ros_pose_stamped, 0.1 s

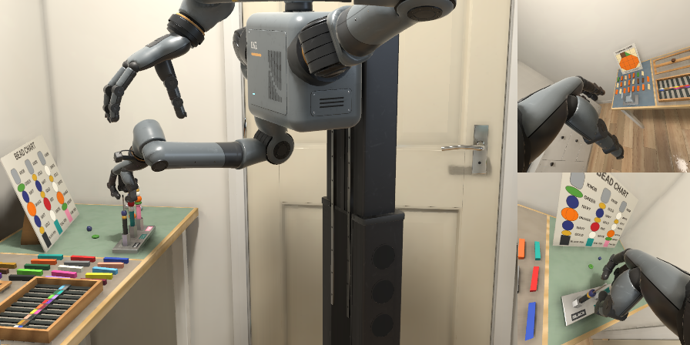R 390 -387 139, 3 -5 -100, 31 -95 6, 11, tips 17 27 108, 26 65 109, 6 43 74, -13 40 65. L 464 275 471, 6 -1 -100, -100 0 -6, 96, tips 17 13 122, 29 -106 123, 6 -107 125, -18 -107 121. Base. Camera 723 1416 639, -36 -90 -23, -93 38 -2
right_pose: {position: {x: 0.3899, y: -0.3872, z: 0.1386}, orientation: {x: 0.987, y: 0.157, z: 0.013, w: 0.029}}
right_gripper: {position: 0.0107}
right_thumb: {thumb_x: 0.0170, thumb_y: 0.0270, thumb_z: 0.1075}
right_index: {index_x: 0.0256, index_y: 0.0650, index_z: 0.1087}
right_middle: {middle_x: 0.0056, middle_y: 0.0434, middle_z: 0.0735}
right_ring: {ring_x: -0.0131, ring_y: 0.0401, ring_z: 0.0654}
left_pose: {position: {x: 0.4644, y: 0.2747, z: 0.4707}, orientation: {x: -0.706, y: 0.707, z: -0.026, w: 0.017}}
left_gripper: {position: 0.0960}
left_thumb: {thumb_x: 0.0169, thumb_y: 0.0126, thumb_z: 0.1220}
left_index: {index_x: 0.0291, index_y: -0.1060, index_z: 0.1235}
left_middle: {middle_x: 0.0056, middle_y: -0.1069, middle_z: 0.1246}
left_ring: {ring_x: -0.0180, ring_y: -0.1070, ring_z: 0.1210}
base: {forward: 0.0000, left: 0.0000, turn_left: 0.000}

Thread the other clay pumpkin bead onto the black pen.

right_pose: {position: {x: 0.3844, y: -0.4060, z: 0.1697}, orientation: {x: 0.987, y: 0.157, z: 0.011, w: 0.029}}
right_gripper: {position: 0.0174}
right_thumb: {thumb_x: 0.0170, thumb_y: 0.0220, thumb_z: 0.1075}
right_index: {index_x: 0.0256, index_y: 0.0700, index_z: 0.1087}
right_middle: {middle_x: 0.0056, middle_y: 0.0435, middle_z: 0.0747}
right_ring: {ring_x: -0.0133, ring_y: 0.0401, ring_z: 0.0657}
base: {forward: 0.0000, left: -0.0001, turn_left: 0.000}
